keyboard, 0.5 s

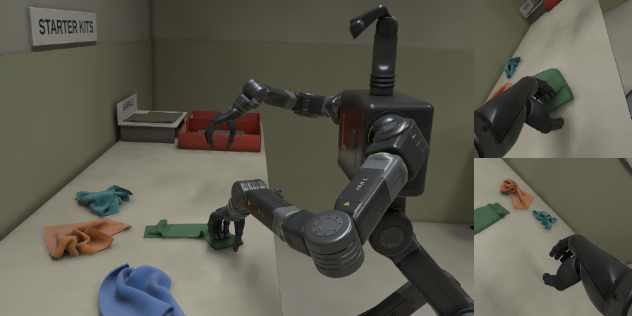R -46 400 1481, -9 100 -1, -99 -9 -15, 40, tips 15 19 124, 21 74 125, 4 74 125, -13 75 122, -28 77 109. L 1 576 1090, -3 100 6, 48 7 -87, 50, tips 15 -14 124, 21 -79 125, 4 -79 125, -13 -80 122, -27 -81 110. Base. Camera 602, 1 29 96, 100 -4 0

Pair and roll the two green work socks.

L> a4 f6 w7 j1
